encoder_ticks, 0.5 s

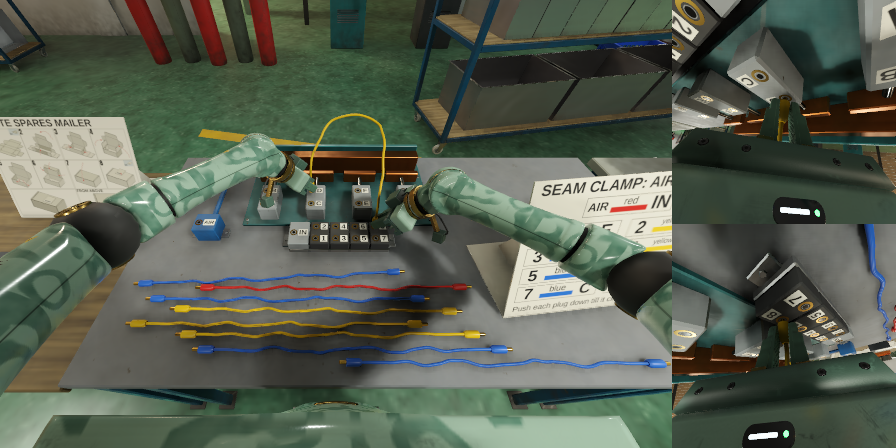R joints 56 38 -69 90 85 -59 1, 533 -107 67, 30 51 -81, -86 50 0, 14. L joints 68 19 -73 61 83 -56 8, 647 74 81, 42 -41 -81, 70 71 1, 14. Torso joints 393. Base. Head 0 52. Camera 122 0 573, 62 0 -78, 0 -100 0
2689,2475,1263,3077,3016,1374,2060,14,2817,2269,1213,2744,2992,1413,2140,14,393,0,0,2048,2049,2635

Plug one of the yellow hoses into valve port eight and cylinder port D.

2675,2462,1259,3045,3012,1387,2035,0,2804,2252,1215,2704,2997,1427,2105,0,392,0,0,2048,2048,2635
